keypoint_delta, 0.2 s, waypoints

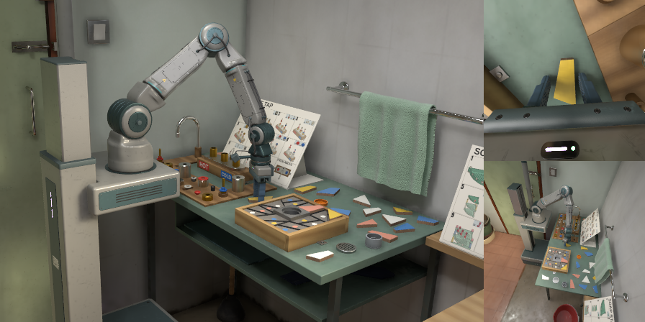R 81 699 1854, 0 100 0, -25 1 97, 46. Base. Camera 717, 1 29 96, 100 -3 0

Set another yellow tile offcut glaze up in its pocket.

R500500500498500508502500492 B500500501
